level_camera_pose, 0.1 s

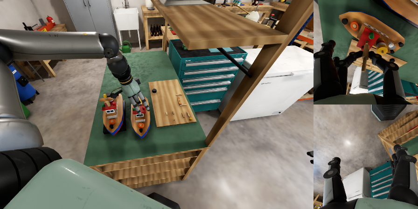R 487 333 78, -1 100 0, -93 -1 37, 126, tips 0 -75 145, 23 74 147, 0 74 147, -23 74 147. L -103 472 452, 21 98 6, -50 5 87, 9, tips 0 14 145, 23 -78 145, 0 -13 146, -23 -77 145. Base. Head 22 47. Camera 1512, 0 74 68, 100 0 0
R622583269499600500407499537126t500500500i500500500m500500500r500500500 L474618363521598506450505587009t500500500i500500500m500500500r500500500 B500500500 E500500

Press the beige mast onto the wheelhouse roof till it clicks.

L474619363522598505451507587000t500479489m500534480
